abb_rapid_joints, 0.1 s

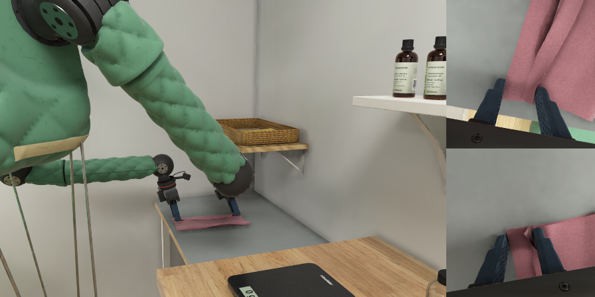R joints 42 10 -61 65 19 -80 83, 881 -12 820, 31 -21 -93, -56 -83 0, 34. L joints 19 28 -43 97 31 -78 7, 695 135 820, 20 -14 -97, -56 -83 0, 40. Torso joints 942. Base. Camera -360 -895 1360, 78 60 -18, 61 -80 0
T_ROB_R: MoveAbsJ [42.3,9.9,-61.2,65.0,18.6,-79.9,83.0], vmax, fine, tool0;
T_ROB_R: g_MoveTo 33.7;
T_ROB_L: MoveAbsJ [19.2,28.4,-43.4,97.4,31.4,-78.0,7.3], vmax, fine, tool0;
T_ROB_L: g_MoveTo 39.7;
Set_torso [942.3];
Set_base [0.0,0.0,0.0];

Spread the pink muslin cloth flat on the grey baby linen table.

T_ROB_L: MoveAbsJ [19.2,28.4,-43.4,97.3,31.5,-77.9,7.2], vmax, fine, tool0;
T_ROB_L: g_MoveTo 33.7;
Set_base [-0.1,-0.1,0.0];
